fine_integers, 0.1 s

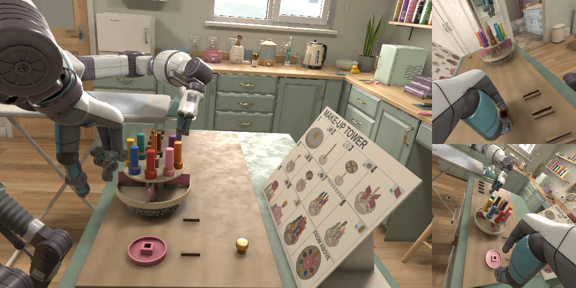R 620 -308 1062, 0 0 -100, 23 97 0, 19, tips 21 30 153, 22 86 155, 8 54 93. L 550 321 892, -19 -9 -98, -33 95 -2, 7, tips 22 -38 153, 24 -76 155, 9 -54 91. Camera 907 -739 1343, -19 90 -39, 97 23 7
61956,-30758,106190,3577,31190,-13,1921,2094,3041,15300,2241,8565,15476,842,5439,9288,54957,32114,89238,4815,-28949,830,662,2155,-3808,15275,2360,-7618,15468,868,-5402,9062

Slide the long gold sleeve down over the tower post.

61952,-30771,106193,3575,31189,-12,1926,2106,3027,15301,2234,8503,15468,806,5382,9246,54953,32113,89255,4815,-28949,828,0,2257,-4755,15006,2560,-6618,15168,868,-5402,8662
